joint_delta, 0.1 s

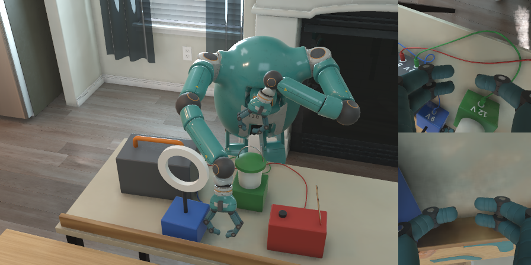R joints 105 43 -99 51 94 -54 -36, 736 -235 851, 38 -5 -92, 33 94 8, 20, tips 0 -17 129, 12 20 131, -12 20 131. L joints 94 28 -54 127 79 -91 15, 298 -89 970, 4 -38 -93, 15 92 -37, 25, tips 0 21 130, 12 -20 130, -12 -20 131. Torso joints 436. Base. Camera 1848 -342 2019, -83 3 -56, 6 100 -3

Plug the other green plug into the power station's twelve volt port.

R496523499522496508505506t500494501i500501501m500499501 L502497499498499499502500t500500500i500500500m500500500 B500500500
